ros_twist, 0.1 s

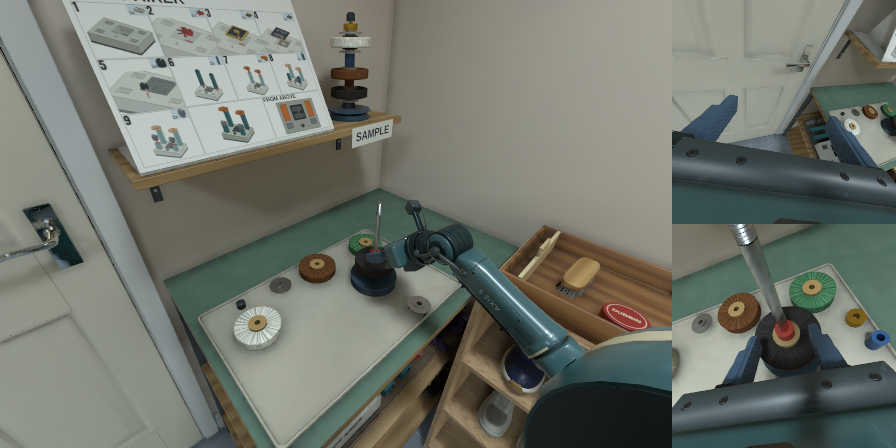R 563 -392 115, 79 9 -61, 11 -99 0, 60. L 354 430 428, 86 -16 -48, -16 -99 5, 110. Base. Head -27 32. Camera 109 -40 552, 76 -38 -53, -45 -89 0

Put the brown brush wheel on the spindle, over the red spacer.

right_twist: {linear: {x: -0.038, y: 0.125, z: 0.030}, angular: {x: 0.00, y: -0.01, z: 0.15}}
right_gripper: {position: 0.061}
left_twist: {linear: {x: 0.000, y: 0.000, z: 0.000}, angular: {x: 0.00, y: 0.00, z: 0.00}}
left_gripper: {position: 0.110}
cmd_vel: {linear: {x: 0.000, y: 0.000}, angular: {z: 0.00}}
head: {pan: 0.00, tilt: 0.00}
